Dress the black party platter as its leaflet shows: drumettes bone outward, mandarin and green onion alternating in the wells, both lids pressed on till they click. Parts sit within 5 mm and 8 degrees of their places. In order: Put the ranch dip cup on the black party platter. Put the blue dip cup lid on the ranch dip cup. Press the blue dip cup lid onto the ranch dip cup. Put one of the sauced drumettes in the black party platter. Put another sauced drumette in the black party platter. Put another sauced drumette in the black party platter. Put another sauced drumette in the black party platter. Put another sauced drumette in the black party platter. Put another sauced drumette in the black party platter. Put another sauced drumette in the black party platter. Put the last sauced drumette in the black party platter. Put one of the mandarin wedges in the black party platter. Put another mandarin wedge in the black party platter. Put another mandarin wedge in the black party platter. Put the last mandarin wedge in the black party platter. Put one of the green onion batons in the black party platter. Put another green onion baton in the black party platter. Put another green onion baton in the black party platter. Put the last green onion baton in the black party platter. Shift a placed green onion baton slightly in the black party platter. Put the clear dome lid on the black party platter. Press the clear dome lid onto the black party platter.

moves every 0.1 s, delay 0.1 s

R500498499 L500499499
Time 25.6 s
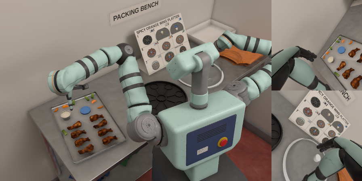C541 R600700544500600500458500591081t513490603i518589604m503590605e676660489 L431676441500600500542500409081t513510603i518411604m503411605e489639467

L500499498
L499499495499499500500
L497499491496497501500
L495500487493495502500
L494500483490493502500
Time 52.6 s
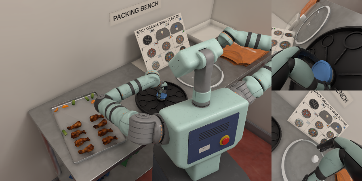C541 R600695544500600500458500591081t513490603i518589604m503590605e676653487 L539745524501600500442500418052t512493605i518429606m504427605e463706464

hold
hold
Lt501488499i499507499m500504499
Lt500496500i500502500m500502500
Lt500501500i500499500m500499500
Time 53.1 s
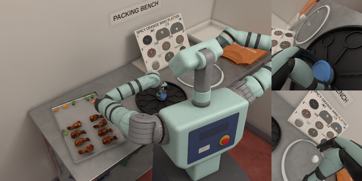C541 R600695544500600500458500591081t513490603i518589604m503590605e676653487 L538745524500600500442500418053t512493605i518429605m503427605e463706464

L500499498t500501500i500499500m500499500
Lt500502500i500498500m500498500
Lt500502500i500498500m500497500
Lt500505500i500495500m500495500
Lm500496500
Lm500498500
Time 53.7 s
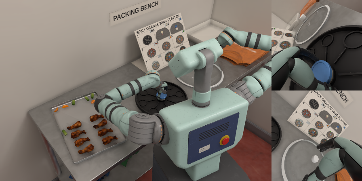C541 R600695544500600500458500591081t513490603i518589604m503590605e676653487 L539745523500600500442500418062t512498605i518424606m503422605e463706464

hold
L499498499
L499494499
L499490499
L499490499
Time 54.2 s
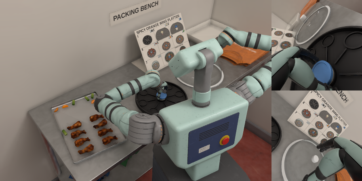C541 R600695544500600500458500591081t513490603i518589604m503590605e676653487 L538745524500600500442500418066t512500605i518422605m503421605e463706465

L498493500t501498500i500502500m500503500
L498496500t501492500i500508500m500508500
Lt500488500i500511500m500512500
Lt500489500i500511500m500512500
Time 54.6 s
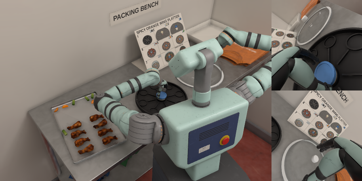C541 R600695544500600500458500591081t513490603i518589604m503590605e676653487 L538742524500600500442500418057t513496605i518427606m503426605e462704465

Lt500498500i500501500m500501500
Lt500493499i500504499m500502499
Lt500497500i500502500m500502500
hold
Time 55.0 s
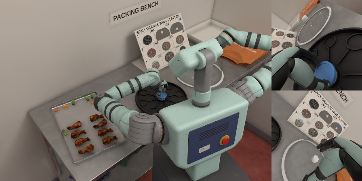C541 R600695544500600500458500591081t513490603i518589604m503590605e676653487 L538742524500600500442500418042t513487604i518434605m503433605e462704465

Lt500496500i500504500
Lt500499500i500501500
hold
L500500499t500501500
L500502499
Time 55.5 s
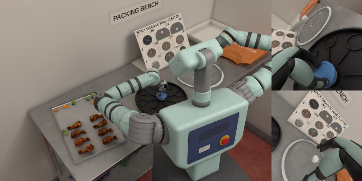C541 R600695544500600500458500591081t513490603i518589604m503590605e676653487 L538742524500600500442500418036t513485604i518437605m503436605e462704465

L500502498
L499502498
L499504499
L499506499
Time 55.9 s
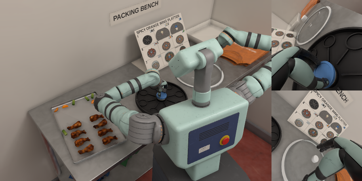C541 R600695544500600500458500591081t513490603i518589604m503590605e676653487 L538743524500600500442500418036t513485604i518436605m503436605e462705465

L499507499
L499507499t500501500
L499508499
Li499499500
L499508498
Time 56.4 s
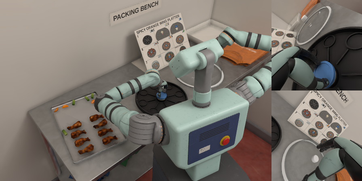C541 R600695544500600500458500591081t513490603i518589604m503590605e676654488 L538743524500600501442501418037t512485604i518436605m503436605e463705465

hold
Lt501501501
hold
L499507499t501504501i500496501m500498501
L499502499m501497501
L497496498t501499501i500501501m500502501
L489486495500497500500t501497500i500502500m500501500
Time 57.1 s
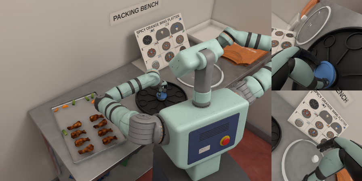C541 R600695544500600500458500591081t513490603i518589604m503590605e676654488 L538743524500600500442500418039t513486605i517435606m504435605e463705465

L480478490500493500500t500489498i500508499m500504499
L466482483499489500500t501483496i500512497m500506498
L452490478498485501500t499500500i500501500m500502500
L442496475498482501500
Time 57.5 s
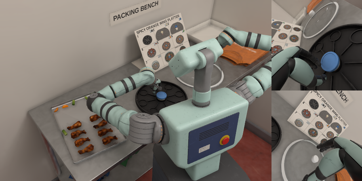C541 R600695544500600500458500591081t513490603i518589604m503590605e676653487 L529737520500600500451500413024t513477603i517442605m504439605e455700460

L437499474498480500500t499508502m500499501e465493454
L436499473498480500500e469492450
L436499472497480501500
L436499472497480501500
